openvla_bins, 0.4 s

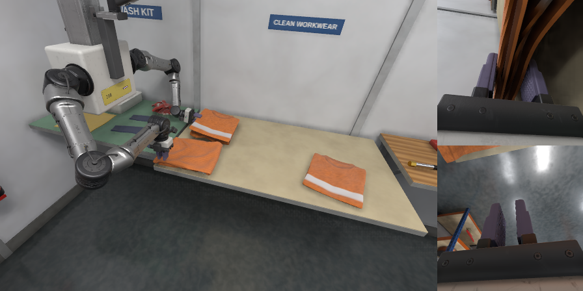R -267 50 1017, -5 82 56, 96 19 -20, 18. L -135 -185 1474, 95 30 -10, -19 79 59, 34. Base. Camera 1555, 5 -82 -57

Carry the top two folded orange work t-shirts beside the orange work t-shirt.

128 128 128 128 128 128 48 128 128 128 127 128 128 201 128 128 128
